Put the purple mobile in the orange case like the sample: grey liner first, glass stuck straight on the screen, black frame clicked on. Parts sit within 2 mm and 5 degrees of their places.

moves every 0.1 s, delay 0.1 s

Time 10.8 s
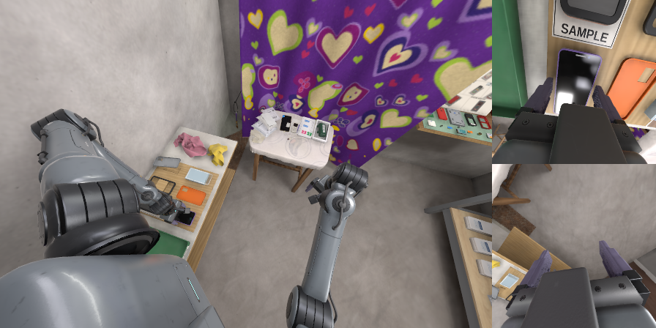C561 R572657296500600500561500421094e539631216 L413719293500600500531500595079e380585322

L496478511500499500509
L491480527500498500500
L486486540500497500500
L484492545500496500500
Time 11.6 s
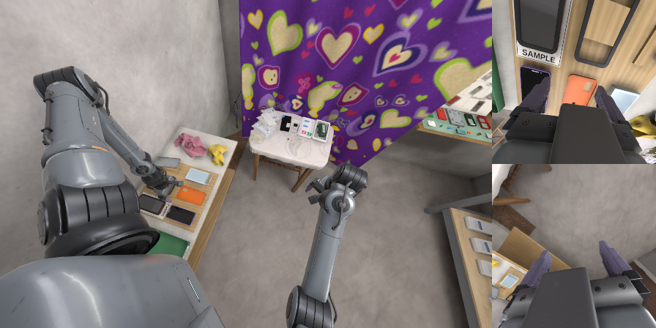C561 R572658296500600500561500421094e539631216 L402709325500600500522500598088e395565337

L484497547500496500500
L483497547500496501500
L484497548500496501500
L484497548501496500500
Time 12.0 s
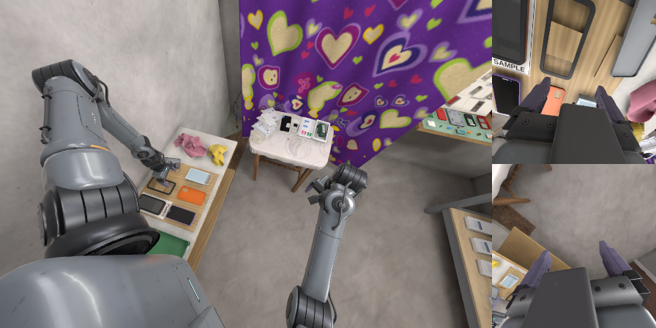C561 R572658296500600500561500421094e539631216 L394708346500600499515501599088e396563338

L483497547501496500500
L483497547500496500500
L486498542500496500500
L489498532500497500500
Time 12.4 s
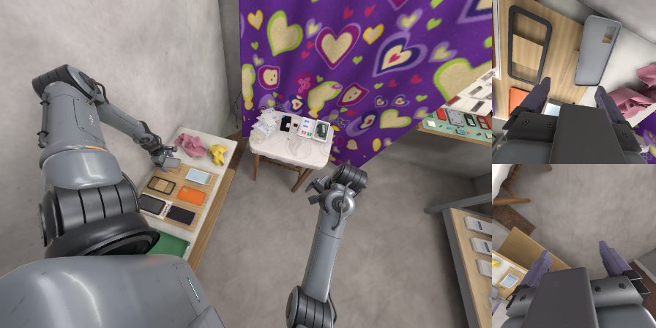C561 R572658296500600500561500421094e539631216 L387707367500600500509500600088e393568336

L493499519
L497500508
hold
hold
